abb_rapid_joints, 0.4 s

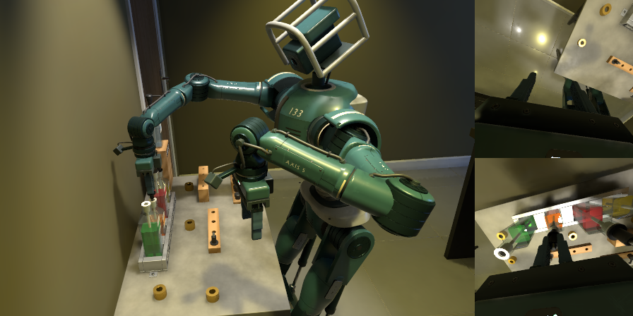R joints 100 16 -106 70 104 -81 61, 550 -77 213, 0 0 -100, -17 -99 0, 14. L joints 116 80 -93 122 106 -106 44, 337 344 327, 0 0 -100, 0 -100 0, 68. Torso joints 440. Base. Camera 516 990 821, -21 -87 -45, -97 25 -3
T_ROB_R: MoveAbsJ [100.1,16.2,-106.2,69.7,104.1,-81.1,61.0], vmax, fine, tool0;
T_ROB_R: g_MoveTo 14.4;
T_ROB_L: MoveAbsJ [115.8,79.8,-93.3,122.1,105.8,-105.9,44.4], vmax, fine, tool0;
T_ROB_L: g_MoveTo 67.9;
Set_torso [439.9];
Set_base [0.0,0.0,0.0];

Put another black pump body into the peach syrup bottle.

T_ROB_R: MoveAbsJ [99.2,16.1,-106.4,69.8,103.4,-80.3,61.1], vmax, fine, tool0;
T_ROB_R: g_MoveTo 0.4;
Set_base [0.0,-0.1,0.0];
